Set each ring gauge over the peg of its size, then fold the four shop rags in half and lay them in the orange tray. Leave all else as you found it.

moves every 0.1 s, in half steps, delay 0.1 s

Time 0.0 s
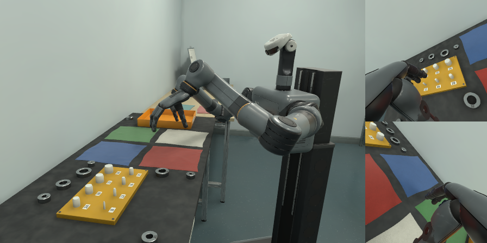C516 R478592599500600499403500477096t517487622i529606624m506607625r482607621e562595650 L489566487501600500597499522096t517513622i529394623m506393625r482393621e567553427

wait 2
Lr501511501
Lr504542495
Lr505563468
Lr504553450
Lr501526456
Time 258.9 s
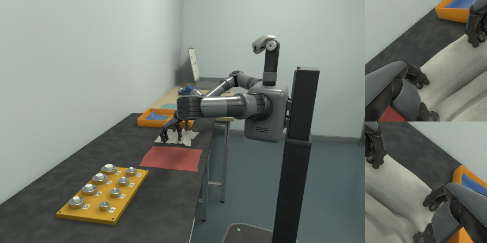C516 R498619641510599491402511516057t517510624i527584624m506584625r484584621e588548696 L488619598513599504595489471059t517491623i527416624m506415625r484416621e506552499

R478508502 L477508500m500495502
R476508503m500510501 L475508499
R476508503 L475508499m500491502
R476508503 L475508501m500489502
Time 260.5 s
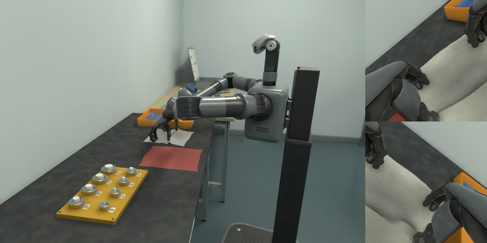C516 R482619642510599492402511516058t517510624i527584624m506584624r484584621e577550691 L473619599513599504595488471059t517491623i527416624m506415624r484416621e505552501

R490508501 L487510499
Lm500490501
Rm500510502
hold
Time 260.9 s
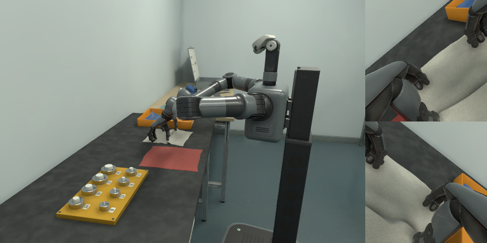C516 R481619642510599492402511516058t517510624i527584624m506584624r484584621e576550690 L471619599513599504595489471058t517491623i527416624m506416625r484416621e505552501

R494508502499500496500
R494508502498500492500 L493508498498500494500
R494508502497500490500 L492508500497500490500
R492506502498500486500e484486488 L490506501494500485500
R490506503497498482500 L489506499493500483500e495486518
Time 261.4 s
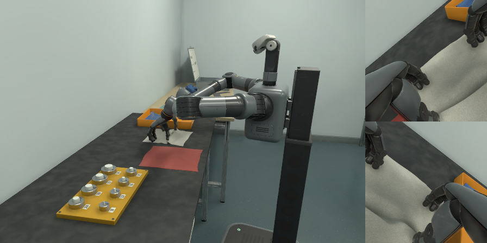C516 R481619642513599491402514516058t517510624i527584624m506584625r484584621e575550690 L471619599515599503595486471058t517491623i527416624m506415625r484416621e505552502

R488506501495498483500 L485506500496500485500m500491501e495490514
R486506502496500487500m500510501 L483506498496498487500e495496514
R482508501497500490500 L479508500497498490500
R477508500 L475508499
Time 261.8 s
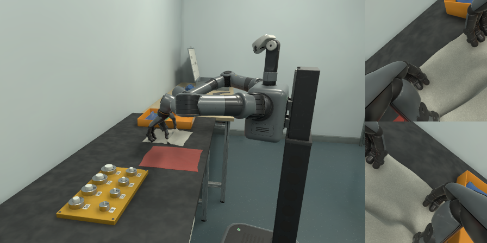C516 R480618642522597489404524515057t517510624i527584624m506583625r484584621e571547687 L470618599525597500593476471058t517491623i527416624m506416625r484416621e504550505

R475508501 L473508499
R476508503m500512501 L473508499
R476508503 L475508501
R476508503 L475508501m500489501
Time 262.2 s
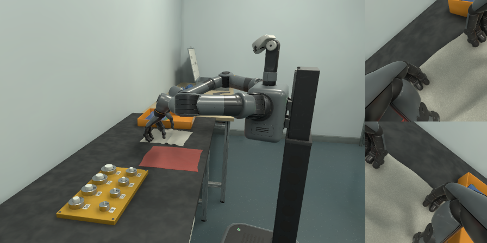C516 R476618642524596489405526515057t517510624i527584624m506583625r484584621e568548684 L466618599526596499593475472058t517491623i527416624m506417625r484416621e503550506

R477508500m500513500 L475508501
R478510502 L475508501
R482510501 L479508500
R486508502m500512501 L485508500m500489500
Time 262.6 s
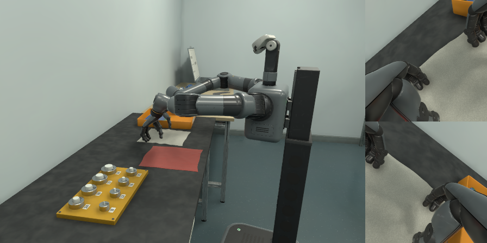C516 R472618643524596489405526515057t517510624i527584624m506584624r484584621e565549682 L462618600526596499593474472058t517491623i527416624m506416625r484416621e503551508

R490508501
hold
L494508500m500490501
Lm500491501
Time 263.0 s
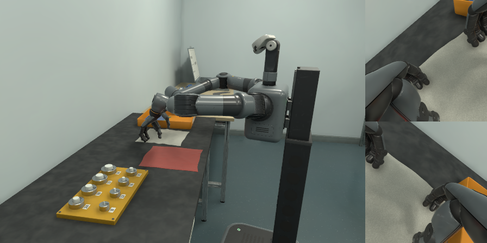C516 R470618643524596489404525515058t517510624i527584624m506585624r484584621e564549681 L461618600526596499593475472059t517491623i527416624m506414624r484416621e503551508

hold
R498504501 L496504499
R500498500m500511502 L498498499m500492501
R502492499500500500500 L502490499m500493501
R506488500t500501500i500499501m500504501r500499500 L506486500500500500500t500499500i500501500m500498500r500501500
R513488501502500506500i500499500m500498499 L512486499502500508500m500503499
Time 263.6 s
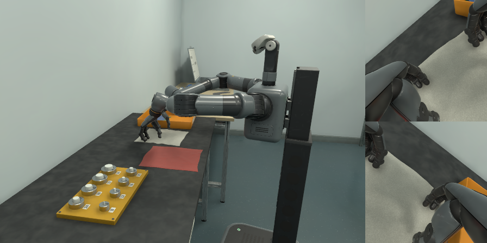C516 R471617643524596489405525515061t517510624i527584624m506591626r484584621e565549682 L461617600527596499592474472062t517491623i527416624m506408625r484416621e503550508

R516492500502500514500t500502500i500498500m500491499r500498500 L516492500504500513500t500498500i500502500m500508499r500502500
R518498499502500516500m500490499 L518498499504500515500t500497500m500499500
R518502497502500516500t500505500i500497500m500501500r500498500 L518502499504502515500t501490500i500506500m500501500r500502500
R518504497502500516500t500500499i500499500m500499500 L518504499504500515500t500498500i500502500m500504500
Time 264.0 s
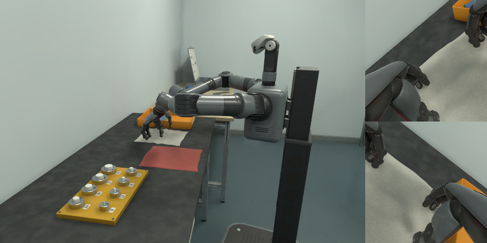C516 R474615643515599491403516516055t517511624i527582625m506584625r484582621e571548687 L464615600517599502595484472057t517488623i527418624m506411625r484418621e504550503

R518504497502500516500t500502500i500498500m500495500r500498500 L518504499504500515500t500499500m500505500r500502500e505500488
R518504499502500516500t500504500i500497500m500495500 L518504499504500515500i500499500m500505500e505500488
R518504499502498516500t500501500i500498500m500499499e525504516 L518504499506500515500i500501500m500505500r500502500
R516510500502500514500i500499500m500499500r500499500 L516510500506500513500i500501500m500502500
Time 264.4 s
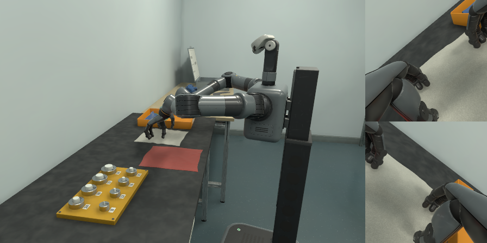C516 R477616642504600493401505516050t517514624i527580625m506582625r484581621e576549690 L467616599507600505596495471051t517486623i527420624m506416625r484419621e505550501

R512514499501500510500t500499500m500497500r500499500 L512514499503500510500t500495500i500503500
R508520498 L506520500t500499500i500500501m500502500
R502520499 L502520501t500501500i500499500
R500518500 L500518500t500502500i500499500
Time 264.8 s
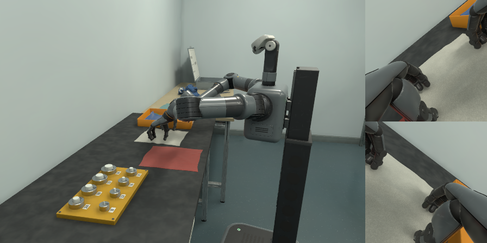C516 R479619642496600494401497515048t517514624i526579625m506580625r484580621e579551692 L470619599499600507596503471047t517483624i526422625m506418625r485421621e505553500

R500512500 L500512500
Lt500501500
L500510500
R499512502t501500500 Lt500503500
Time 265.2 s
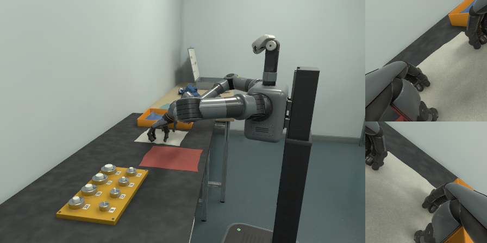C516 R480620642496600494401497515048t516515623i526579625m506579625r484580621e579552692 L470620599499600507596503471047t517484623i526421625m506420625r485421621e505554500

hold
Rr500498500 Lt500502501i500501500m500501500r500501500
R501512502501500502500t501501500i500499500m500499500r500499500 L500510500501500502500
Rt501502500i500498500m500497500r500498500 Lt500500501i500502500m500502500r500503500
Rt501507500i500497500r501494500 L499512498501500502500t501497500i500502500r501506500
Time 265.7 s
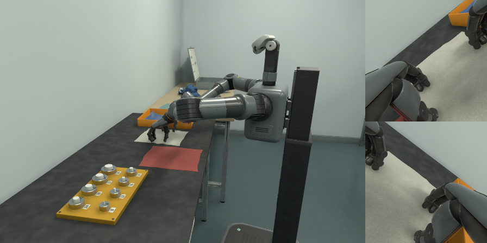C516 R480620642496600494401497515047t516515623i526578625m506579625r485578621e579552692 L470620600499600508596503471046t516484624i526422625m506421625r485421621e505554500

R499512502t501515498i499492499m500496499 Lt501489498i499507499m500503499
Rt502524496i499488498m500494498 Lt502479496i499511498m500506499r500504500
Rt502526494i499487497m500493498r500497500 Lt501500500i500501500m500501500r500500499
R493510504t502519496i499492499m500494499r500496500 Lt501492499i500502500m500502500r500504500
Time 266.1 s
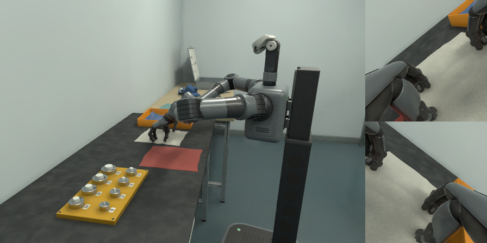C516 R480620642496600494401497515034t516521623i526571624m506574624r485573621e579552692 L470620599498600508596504471037t516479623i526428624m506424624r485427621e506554499

Rt500505499i500497500m500495500r501494500 Lt501487498i500505500m500504500r500505500
Rt499480505i501511503m500505503r500504500 Lt501490499i500505500m500504500
Ri501511502m500507503r499507500 Lt501493499i500502500m500502500
Rm500508502r499506500 Lt500497500m500501500r500503500
